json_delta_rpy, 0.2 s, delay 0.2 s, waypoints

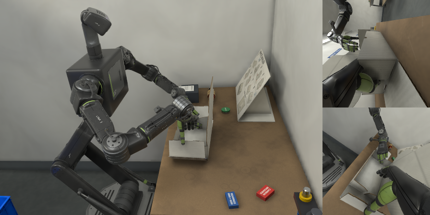R 429 -136 140, 0 -3 -100, 0 100 -3, 96, tips 15 -14 122, 21 106 124, 4 106 125, -12 107 122, -28 104 102. L 461 111 33, 73 -21 -65, 8 97 -23, 0, tips 14 -42 123, 25 -53 126, 5 -53 125, -10 -43 55, -22 -42 51. Base. Camera 627 -1203 884, -23 85 -48, 97 20 -11

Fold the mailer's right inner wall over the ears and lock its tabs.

{"right": {"position": {"x": 8.2, "y": -39.1, "z": 20.0}, "rotation": {"roll": 0.0, "pitch": 0.1, "yaw": 0.0}, "grip": 0.92, "thumb": {"thumb_x": 0.3, "thumb_y": 2.4, "thumb_z": 0.4}, "index": {"index_x": 0.0, "index_y": -15.4, "index_z": 1.5}, "middle": {"middle_x": 0.0, "middle_y": -14.2, "middle_z": 0.0}, "ring": {"ring_x": 0.0, "ring_y": -12.0, "ring_z": 0.0}, "little": {"little_x": 0.8, "little_y": -8.8, "little_z": 3.9}}, "left": {"position": {"x": -1.6, "y": -1.9, "z": -8.2}, "rotation": {"roll": 0.0, "pitch": -1.9, "yaw": -0.6}, "thumb": {"thumb_x": 6.7, "thumb_y": -36.4, "thumb_z": -21.8}, "index": {"index_x": -7.3, "index_y": 22.8, "index_z": -11.3}, "middle": {"middle_x": -0.2, "middle_y": 18.2, "middle_z": -12.1}, "ring": {"ring_x": -0.2, "ring_y": -0.3, "ring_z": -0.2}, "little": {"little_x": 0.5, "little_y": 0.5, "little_z": 0.8}}, "base": {"forward": -0.2, "left": -0.2, "turn_left": 0.0}}
